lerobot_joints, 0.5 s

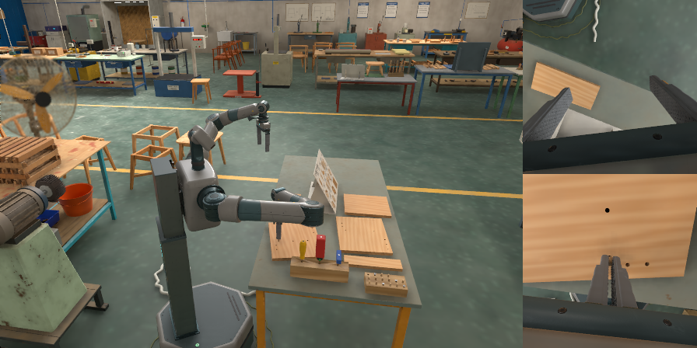R joints 94 37 -106 133 -98 78 -54, 430 -139 54, 0 0 -100, -50 -87 0, 6. L joints 121 58 -96 94 -72 109 -142, 561 418 358, 0 0 -100, 0 100 0, 128. Torso joints 621. Base. Camera -230 -1623 1220, 32 84 -44, 93 -36 -1
{"right_j1.pos": 93.6, "right_j2.pos": 36.7, "right_j3.pos": -106.3, "right_j4.pos": 132.9, "right_j5.pos": -97.7, "right_j6.pos": 77.6, "right_j7.pos": -53.5, "right_grip.pos": 5, "left_j1.pos": 120.6, "left_j2.pos": 58.4, "left_j3.pos": -96.0, "left_j4.pos": 94.5, "left_j5.pos": -72.1, "left_j6.pos": 108.6, "left_j7.pos": -141.8, "left_grip.pos": 100, "t1.pos": 621.4, "forward.pos": 0.0, "left.pos": 0.0, "turn_left.pos": 0.0}

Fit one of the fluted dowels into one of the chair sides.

{"right_j1.pos": 92.4, "right_j2.pos": 36.6, "right_j3.pos": -106.9, "right_j4.pos": 132.6, "right_j5.pos": -99.2, "right_j6.pos": 77.2, "right_j7.pos": -53.6, "right_grip.pos": 0, "left_j1.pos": 120.6, "left_j2.pos": 58.4, "left_j3.pos": -96.0, "left_j4.pos": 94.5, "left_j5.pos": -72.1, "left_j6.pos": 108.6, "left_j7.pos": -141.8, "left_grip.pos": 100, "t1.pos": 621.4, "forward.pos": 0.1, "left.pos": 0.1, "turn_left.pos": 0.0}
